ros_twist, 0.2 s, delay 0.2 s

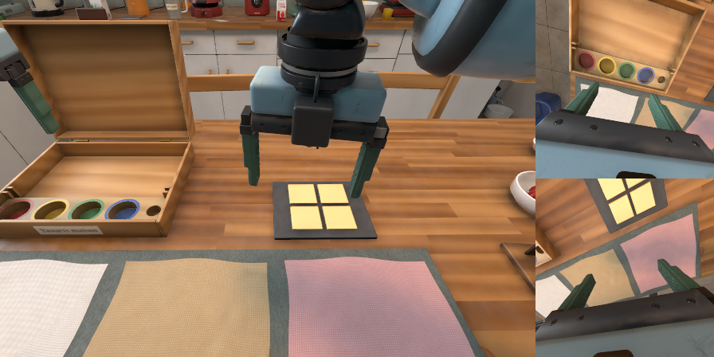R 466 10 212, 0 0 -100, 0 -100 0, 110. L 500 438 224, 4 1 -100, 19 -98 0, 87. Base. Head 10 42. Camera 241 14 412, 73 13 -67, 17 -98 0

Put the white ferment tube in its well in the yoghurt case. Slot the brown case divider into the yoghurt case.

right_twist: {linear: {x: 0.000, y: 0.000, z: 0.000}, angular: {x: 0.00, y: 0.00, z: 0.00}}
right_gripper: {position: 0.110}
left_twist: {linear: {x: -0.004, y: -0.002, z: -0.001}, angular: {x: 0.00, y: 0.00, z: 0.00}}
left_gripper: {position: 0.087}
cmd_vel: {linear: {x: 0.000, y: 0.000}, angular: {z: 0.00}}
head: {pan: 0.00, tilt: 0.00}
